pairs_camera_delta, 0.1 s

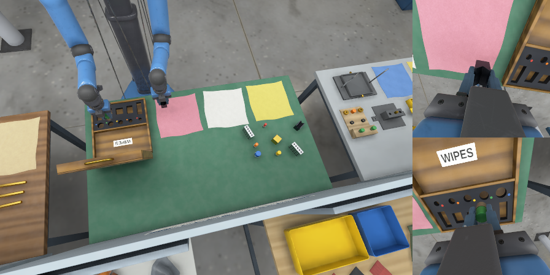R -521 -113 1125, -7 34 94, -97 18 -13, 25. L -235 -196 1170, -7 33 94, -97 18 -14, 32. Base. Camera 1166, 7 -34 -94

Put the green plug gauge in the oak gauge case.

R: position x=+0 y=+0 z=+1 rotation rx=+0.0 ry=-0.1 rz=+0.0 grip=-25 | L: position x=+1 y=-1 z=-1 rotation rx=+0.0 ry=-0.1 rz=+0.0 grip=-32 | base forward=+0 left=+1 turn_left=+0.0
